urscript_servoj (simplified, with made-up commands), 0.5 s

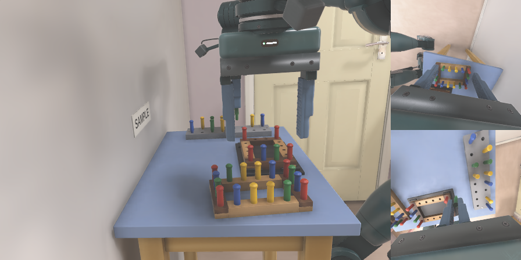R joints 107 47 -114 114 -84 75 -116, 415 -194 853, 0 0 -100, 0 -100 0, 11. L joints 103 46 -102 117 -83 84 -21, 399 168 890, 0 1 -100, 100 0 0, 80. Torso joints 306. Base. Camera 456 524 1001, 9 -95 -29, -99 -7 -7
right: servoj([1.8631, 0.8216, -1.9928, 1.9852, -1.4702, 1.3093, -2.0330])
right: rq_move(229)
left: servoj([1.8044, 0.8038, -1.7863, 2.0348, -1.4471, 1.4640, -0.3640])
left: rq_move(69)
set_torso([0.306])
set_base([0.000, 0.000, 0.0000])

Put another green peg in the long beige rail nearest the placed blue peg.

right: servoj([1.8002, 0.4914, -1.9400, 1.9185, -1.4626, 1.2609, -1.7693])
right: rq_move(255)
left: servoj([1.8069, 0.8037, -1.7845, 2.0346, -1.4443, 1.4660, -0.3642])
set_torso([0.305])
set_base([0.000, 0.000, -0.0001])
